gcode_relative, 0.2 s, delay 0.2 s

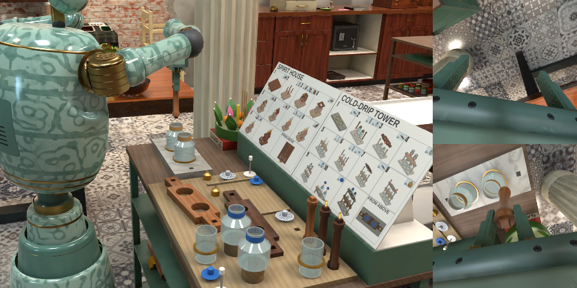R 547 -5 1020, -1 0 -100, 56 83 -1, 28. L 375 398 1032, 0 0 -100, -43 90 0, 110. Base. Camera -720 -1333 1520, 70 61 -37, 67 -74 2

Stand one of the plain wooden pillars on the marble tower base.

T1 G91 G1 X4.2 Y13.3 Z-27.9 A-0.3 B-0.2 C1.3 S18.0
